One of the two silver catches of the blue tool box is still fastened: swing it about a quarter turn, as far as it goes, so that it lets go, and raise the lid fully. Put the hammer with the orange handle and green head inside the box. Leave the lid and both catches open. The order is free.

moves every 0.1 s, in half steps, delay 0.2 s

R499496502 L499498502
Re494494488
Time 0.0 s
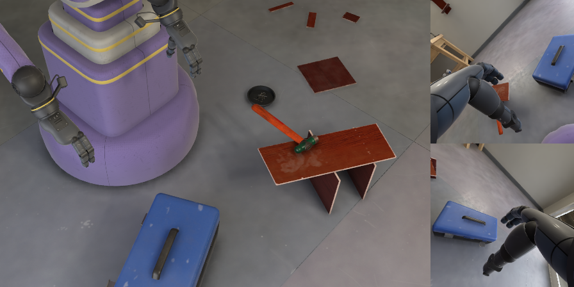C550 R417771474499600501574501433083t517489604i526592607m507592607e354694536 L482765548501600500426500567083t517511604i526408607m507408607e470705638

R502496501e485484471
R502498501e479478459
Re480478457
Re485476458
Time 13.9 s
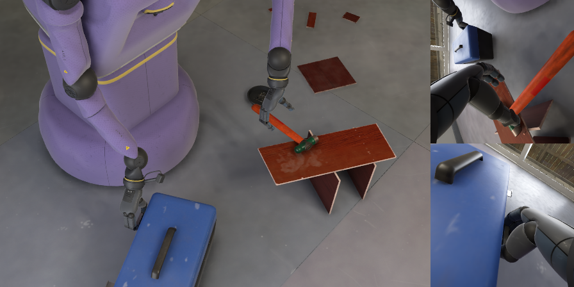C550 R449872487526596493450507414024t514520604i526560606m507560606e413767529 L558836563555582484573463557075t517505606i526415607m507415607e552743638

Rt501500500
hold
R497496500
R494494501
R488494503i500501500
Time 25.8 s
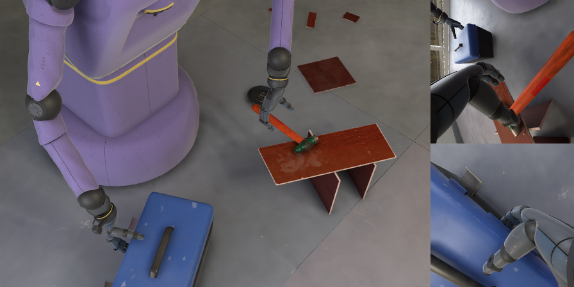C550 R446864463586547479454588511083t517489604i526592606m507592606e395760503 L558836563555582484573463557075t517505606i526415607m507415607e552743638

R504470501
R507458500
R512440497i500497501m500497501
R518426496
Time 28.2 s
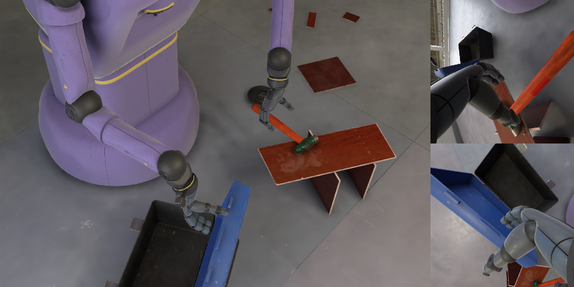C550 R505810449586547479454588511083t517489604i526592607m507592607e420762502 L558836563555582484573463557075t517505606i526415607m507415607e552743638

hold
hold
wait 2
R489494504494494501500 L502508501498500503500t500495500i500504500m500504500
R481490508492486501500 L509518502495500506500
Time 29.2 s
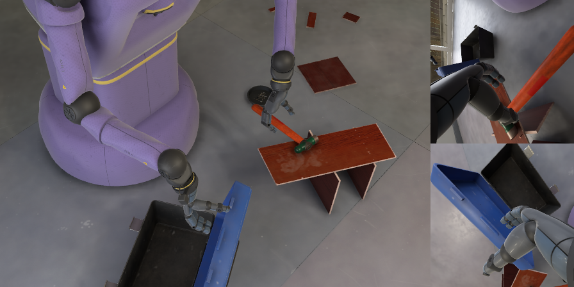C550 R504809450587547485452588501083t517489604i526592607m507592607e419761501 L560841563551584481575468558066t517500606i526418607m507418607e553743635

R473486512488478503500 L510518503495500504500t500496500i500504500m500504500e504498468
R473486515485476503500 L509518502t500496500i500505500m500505500e495506474
R475486516483474502500 L510518500498500503500t500496500i500505500m500505500e481520485
R475488516484472505500 L504520498496500505500t500496500i500505500m500505500
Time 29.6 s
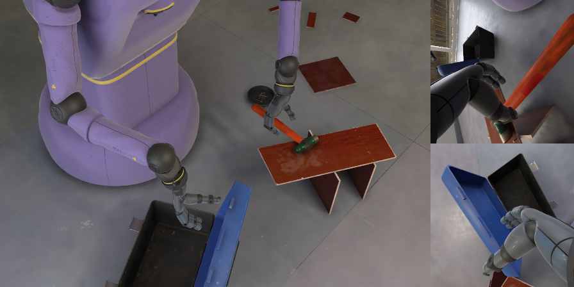C550 R498806453587549495451586484083t517489604i526592607m507592607e410762501 L563845564548585478576472559056t517496606i526424607m507424607e555742629

R476486515484472505500 L506518499t500496500i500505500m500505500
R477484517479466504500 L507522500498502503500t500496500i500505500m500505500
R483480522471450505500e458480473 L513534500t500496500i500505500m500505500
R488480529463438509500e461474462 L516544499t500496500i500505500m500505500
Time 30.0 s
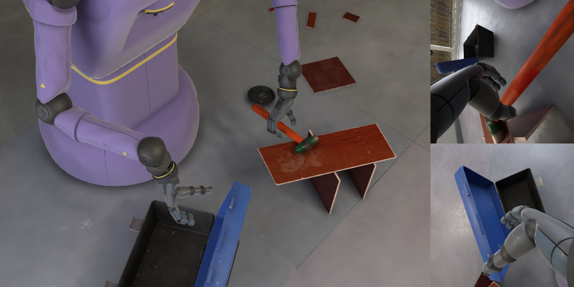C550 R493804457585552507454581463083t517489604i526592607m507592607e402760500 L564851563546585476577475559046t517491606i526430607m507430607e549747628

R491480531460432509500 L514536498t500496500i500506500m500506500
R494478534459430511500 L504524501t500496500i500506500m500506500
R497476533459430511500 L500510503t500496500i500506500m500506500
R496478535459430511500 Lt500496500i500506500m500506500
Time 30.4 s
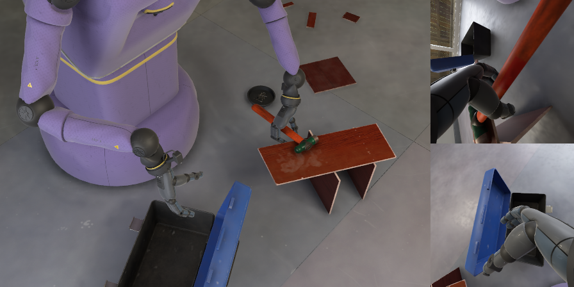C550 R490801463573562529476563426083t517489604i526592607m507592607e392755493 L567859563545586475577476559035t517487606i526436607m507436607e539754617

R495478536459430511500 Lt500496500i500506500m500506500
R495478536457428510500e490466457 Lt500495500i500506500m500506500
R498478536460430509500e495466458 L499494502t500495500i500506500m500506500
R496478538459430511500e501470463 Lt500495500i500506500m500506500
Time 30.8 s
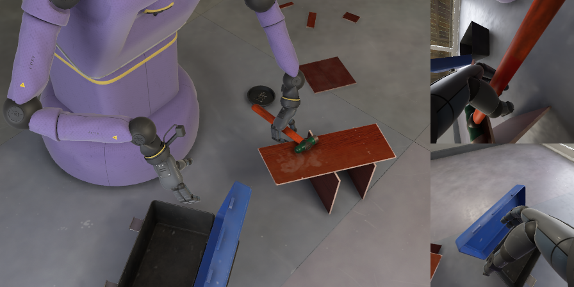C550 R488797471548578539517536408083t517489604i526592607m507592607e388749486 L567861563545586475577476559024t517482606i526443607m507443607e537755613

R495478539460430509500e504472468 Lt500495500i500506500m500506500
R494480538460430509500e506474469 Lt500495500i500506500m500506500
R495480539457430510500e511476473 Lt500494500i500506500m500506500
R497480540457430510500 Lt500494500
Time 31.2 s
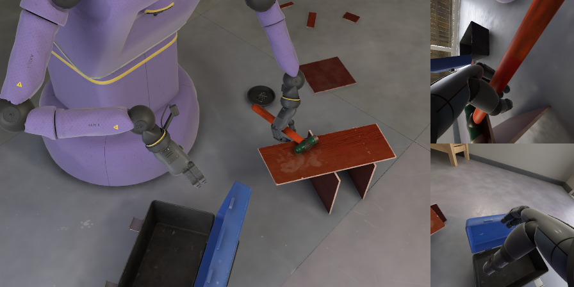C550 R487793479522592532562512422083t517489604i526592607m507592607e387742478 L567861563545586476577476559011t517477606i526450607m507450607e537755614

R494480541459430511500 Lt499494500
R492482540461434511500 Lt500497499i500502499m500502499
R493484535465440509500 Lt500490497i500507497m500504498
R495486529471452508500 Lt502482493i500512493m500507496
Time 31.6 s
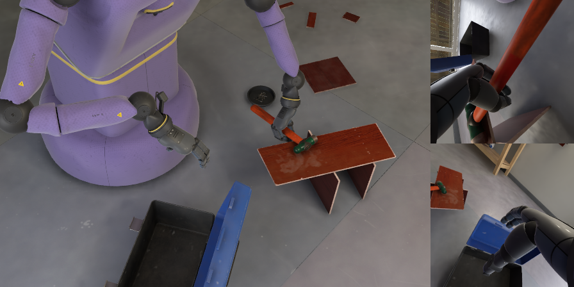C550 R485790487504600507593499463083t517489604i526592607m507592607e389737472 L567861563545586476577476559000t517470606i526455607m507455607e537755613

R497490520479466504500 Lt503476489i500516490m500509496
R497492513489480501500 Lt502482492i500512493m500506497
R498496506496492502500 Lt503481491i500514492m500507497
Lt503480490i500515491m500508496
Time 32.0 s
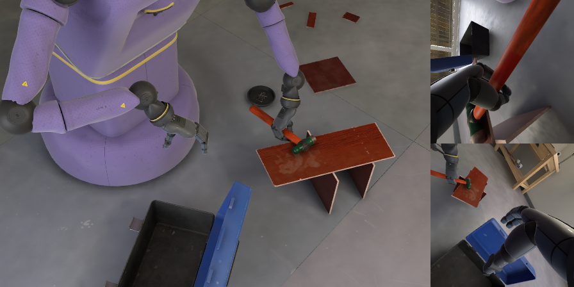C550 R484788491500599489600500494083t517489604i526592607m507592607e392735469 L567861563545586476577476559000t517464604i526459605m507459605e537755613

hold
Li500515491
Lt503479490
hold
L499492502m500508496
Lt503479489
Li500515490
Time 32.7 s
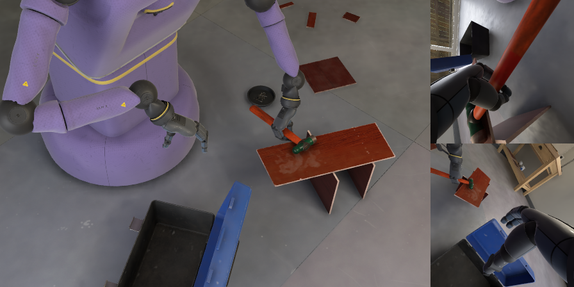C550 R484787492499599488600500496083t517489604i526592607m507592607e392735469 L567861563545586476577476559000t517464604i526460605m507460605e537755613

hold
hold
Rt500502501i500498500m500498500 L498484499495500506500
Rt500504501i500495499m500495499 L498470499490502513500
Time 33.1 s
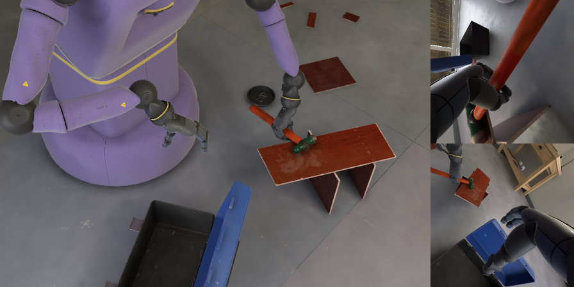C550 R484787492499599488600500496083t517489604i526592607m507592607e392735469 L568860563545586476577476559000t517464604i526460605m507460605e537755614

Rt500505501 L501458498487504520500
Rt500505501i500496500m500496500 L500448497485504523500t503481491i500514491m500507496
Rt500505501m500500501 L500444497484504521500t503480490i500515491m500508496
R499496502t500509502i500495501m500498501 L498444499488504516500t503479490i500515490
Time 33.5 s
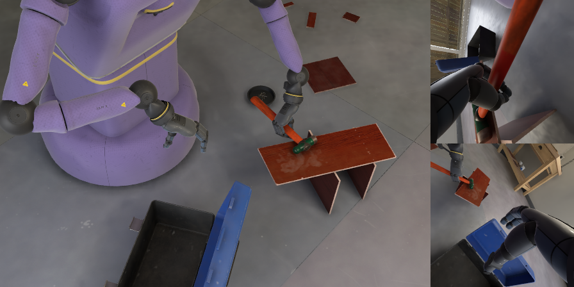C550 R484787492499599488600500496080t517492605i526588606m507588606e392735469 L567856563537588470580486559000t517464604i526460605m507460605e540754618

R502490507498496499500t500500501i500498500m500499500 L498436496493502510500i500516490e532476550
R506484515498494499500t500504501i500495500m500497500 L496424495e538466562
R512478524498492499500t500508502i500492500m500496500 L492416491499500502500t503478489e539460558
R518466539496486499500t500510502i500491500m500496500 L478410473499502502500e542456537
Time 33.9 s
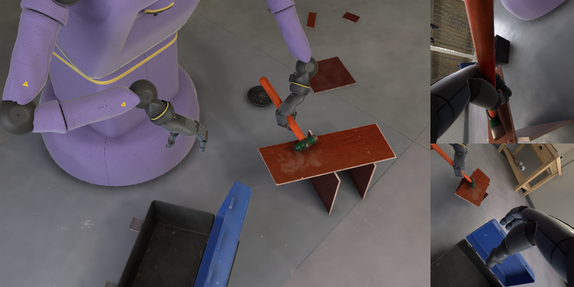C550 R485787492500599488600500497070t517499607i526585607m507585607e392735469 L567845562526589462582501558000t517464604i526460606m507460606e545750628

R523456548494482498500t500495499i500503500m500503500 L462408448499504502500e544456511
R527452554495480496500 L446422426502506501500e537468475
R526452555494480498500 L440436411503508502500e529480446
R526452555494478498500 L433444403503510502500e522486429
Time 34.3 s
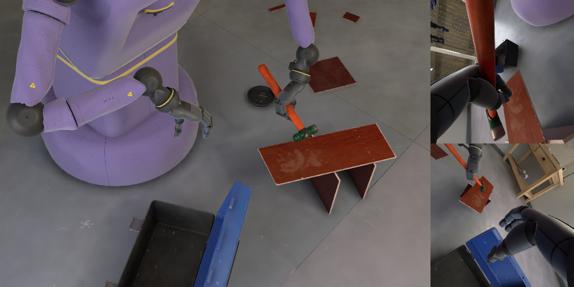C550 R489780499502599485600499506059t517505608i526580607m507580607e398737469 L563827556524589462583502556000t517464604i526460606m507460606e555740637

R527452554497478498500 L435448404502508501500e515488421
R529450555497480498500 L432446402502508501500e509490413
R527454556494480498500 L435448404503508502500e500492409
R530464556494478498500 L433448403503508502500e492492405
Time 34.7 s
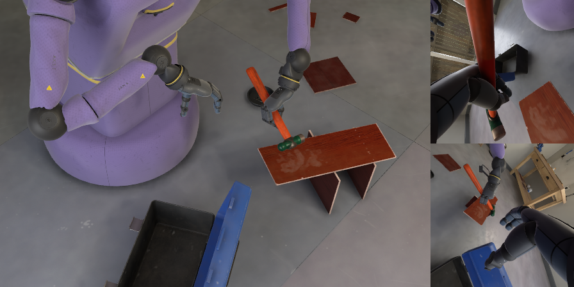C550 R496769512507598482597498524074t516495606i526585607m507585607e414739469 L547814533520591463586502550000t517464604i526461606m507461606e560735619

R533474556494478498500 L436448406503508502500e485490405
R535490552494478498500 L440452414502506501500e478492410
R535500550495478496500 L447458424502506501500e475492420
R529508538495482496500 L463468446
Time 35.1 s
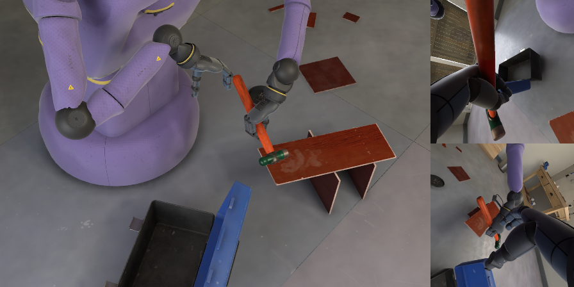C550 R502763523511597479593498537074t516495606i526585607m507585607e425740472 L535805515516592465589502546000t517464604i526461606m507461606e559733604

R520508526497488498500 L478478470500502500500
L491486488
R502498504 L497492498
hold
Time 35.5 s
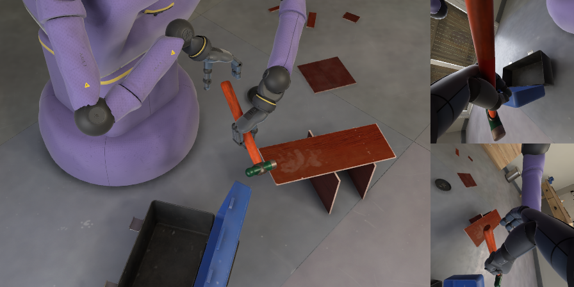C550 R508765531515596478587498550074t516495606i526585607m507585607e434741475 L527800502514593466590502543000t517464604i526461606m507461606e555731592

hold
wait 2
L499496502
hold
L499496502
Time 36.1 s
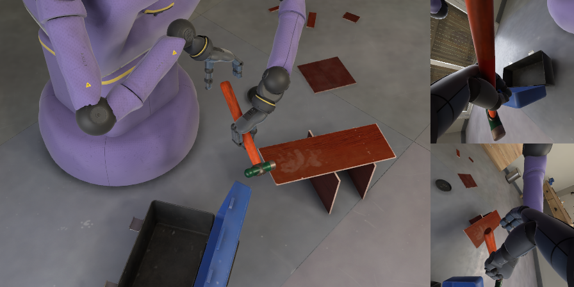C550 R509765531516596478587497550074t516495606i526585607m507585607e434741476 L526799502514593466590502543000t517464604i526461606m507461606e555731591

hold
hold
R507510498500500503500i500499500m500499500
R516526492500502507500t500503500i500497500m500497500
R524542488498504509500e512500504
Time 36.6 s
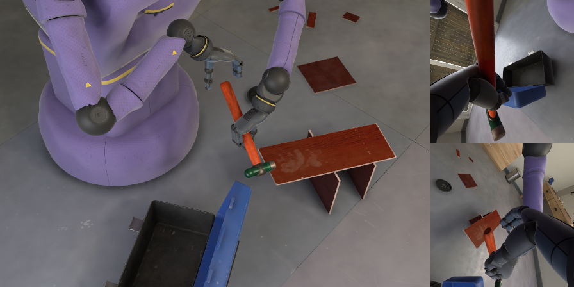C550 R509765531516596478587497550074t516495606i526585607m507585607e434741476 L527800502514593466590502543000t517464604i526461606m507461606e555732591

R527554485498506509500i500496499m500496499
R518560486t500503499i500496499m500496499
R506560492i500496500m500496500
R499550494500500500500t500503500i500495500m500495500
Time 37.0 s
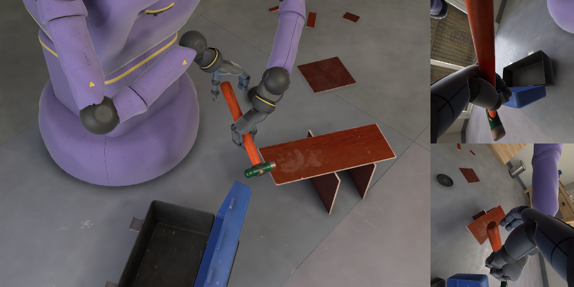C550 R514775528509597477588503547067t517498606i526581607m507581607e436742477 L527800502514593466590502543000t517464604i526461606m507461606e555732591

R498538496t500505500i500495500m500495500
R498518499t500505500i500495500m500495500
Ri500495500m500495500
Rt500504500i500495500m500495500
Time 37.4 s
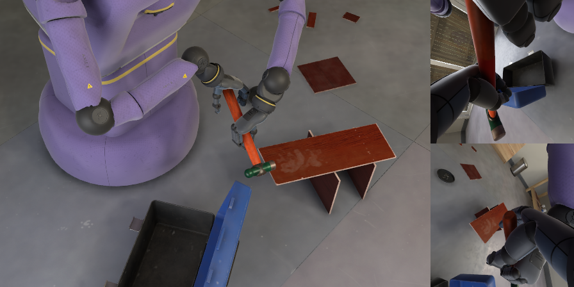C550 R514786527508597477588504547057t517503606i526576606m507576606e433745479 L527800502514593466590502543000t517464604i526461606m507461606e555732591

Rt500505500i500495500m500495500
Ri500495500m500495500
Rt500504500i500495500m500495500
Rt500504500i500495500m500495500 Lm500509495
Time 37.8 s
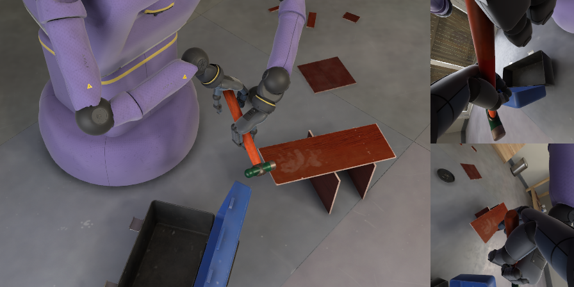C550 R514786527508597477588504547046t517508606i526570607m507570607e433745479 L527800502514593466590502543000t517464604i526461606m507461606e555732591

Rt500504500i500495500m500495500
Rt500504500i500495500m500495500
R500498500t500504500i500495500m500495500
R500498500496500499500t500504500i500495500m500495500
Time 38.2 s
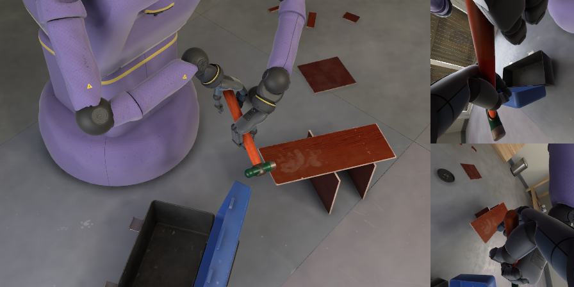C550 R514786527508597477588504547036t517512606i526564607m507564607e433745479 L527800502514593466590502543000t517464604i526461606m507461606e555732591

R500498500491500495500t500504500i500495500m500495500
R499498502489498494500t500505500i500495500m500495500
R499498502491498495500t500505500i500495500m500495500
R499498502494500498500t500505500i500495500m500495500
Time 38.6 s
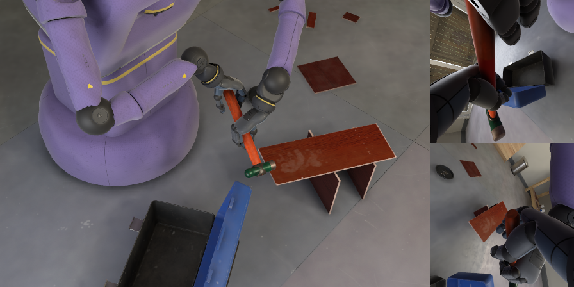C550 R514786527510596473588504547026t517517606i526558607m507558607e433745479 L527800502514593466590502543000t517464604i526461606m507461606e555732591

Rt500505500i500495500m500495500
R500496500498500499500t500505500i500495500m500495500
R500496500t500505500i500495500m500495500
Rt500505500i500495500m500495500
